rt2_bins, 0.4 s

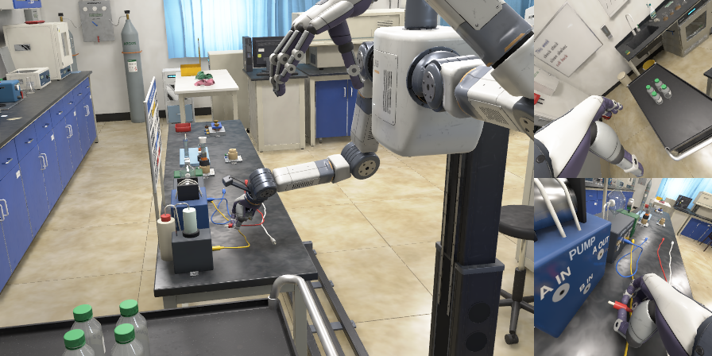R 480 -381 31, 36 3 -93, 6 -100 -1, 1, tips 18 35 106, 20 57 108, 6 44 63, -10 43 56, -22 42 51. L 383 434 604, 0 0 -100, -100 0 0, 96, tips 15 12 123, 21 -106 124, 4 -106 125, -13 -107 122, -28 -104 102. Base. Camera 555 1208 725, -11 -94 -32, -99 13 -3

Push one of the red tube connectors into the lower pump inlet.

0 133 127 128 126 128 126 255 128 128 128 128 128 128 128 128 128 128 128 128 128 128 128 128 128 128 128 128 128 0 128 128 128 128 128 128 128 128 128 128 128 128 128 128 128 128 128 128
